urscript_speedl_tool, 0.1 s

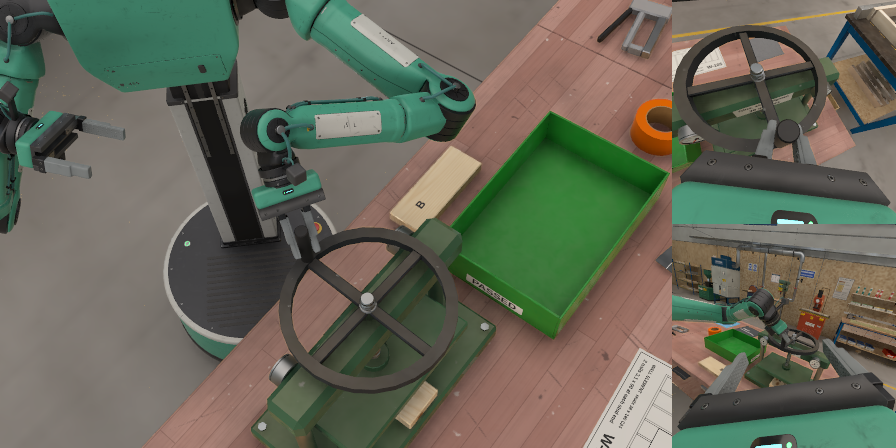R -473 1018 800, 96 7 -26, -21 -36 -91, 110. L -150 1160 684, 23 74 -63, -94 0 -33, 23. Camera 1530, -7 84 53, 100 8 0

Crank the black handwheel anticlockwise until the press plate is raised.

speedl(in_tool([0.004, -0.008, 0.001, 0.00, 0.00, 0.00]), a=5) # right
rq_move(0) # right
speedl(in_tool([0.123, 0.159, 0.110, 0.02, -0.01, -0.02]), a=5) # left
rq_move(209) # left
